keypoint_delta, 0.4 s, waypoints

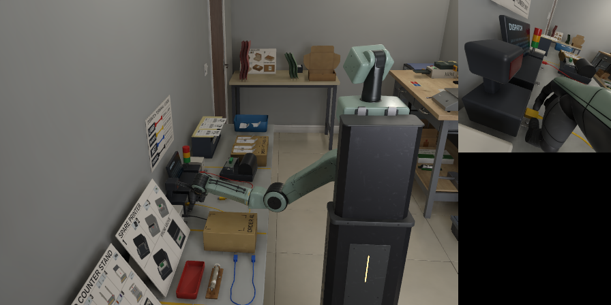R -214 1028 1702, -32 94 11, 21 -4 98, 8, tips 21 36 129, 26 72 131, 8 54 76, -14 51 67. Base. Camera 1059, -1 40 92, 100 3 0

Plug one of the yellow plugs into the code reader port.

R502500500500500503498500495t501501500i499501500m500499506r500497505 B500500500
